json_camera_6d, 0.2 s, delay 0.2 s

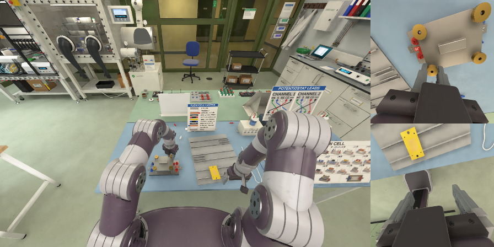R 258 308 661, 0 72 69, 100 -1 1, 94. L -96 226 869, 0 72 69, -91 -29 30, 25. Base. Camera 866, 0 -72 -69
{"right": {"position": [0.258, 0.308, 0.661], "rotation": [-0.011, -0.695, 0.719, 1.000, -0.008, 0.008], "gripper": 0.094}, "left": {"position": [-0.096, 0.226, 0.869], "rotation": [-0.421, 0.629, -0.654, -0.907, -0.291, 0.304], "gripper": 0.025}, "base": [0.000, 0.000, 0.000]}

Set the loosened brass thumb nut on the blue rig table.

{"right": {"position": [0.258, 0.308, 0.661], "rotation": [-0.011, -0.695, 0.719, 1.000, -0.009, 0.007], "gripper": 0.094}, "left": {"position": [-0.096, 0.216, 0.861], "rotation": [-0.661, 0.519, -0.542, -0.750, -0.458, 0.477], "gripper": 0.019}, "base": [0.000, 0.000, 0.000]}
